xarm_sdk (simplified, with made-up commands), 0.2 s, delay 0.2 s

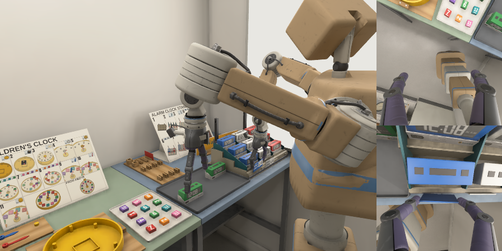R 272 -414 74, 6 -17 -98, -42 -90 13, 75, tips 0 -47 146, 0 45 147. L 368 180 273, 0 0 -100, 0 -100 0, 126, tips 0 75 146, 0 -74 147. Base. Camera 118 849 636, 36 -89 -29, -93 -37 -3
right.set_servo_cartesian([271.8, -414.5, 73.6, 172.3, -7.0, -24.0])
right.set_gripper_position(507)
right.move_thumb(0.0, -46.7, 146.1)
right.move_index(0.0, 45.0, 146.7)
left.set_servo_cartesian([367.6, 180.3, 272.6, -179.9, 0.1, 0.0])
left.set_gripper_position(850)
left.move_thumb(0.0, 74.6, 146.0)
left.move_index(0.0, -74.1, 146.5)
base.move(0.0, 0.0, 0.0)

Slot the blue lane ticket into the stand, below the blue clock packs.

right.set_servo_cartesian([275.1, -413.7, 66.6, 172.3, -7.6, -23.9])
right.set_gripper_position(406)
right.move_thumb(0.0, -38.4, 145.3)
right.move_index(0.0, 32.9, 145.8)
left.set_servo_cartesian([367.3, 180.2, 272.7, -179.9, 0.1, 0.0])
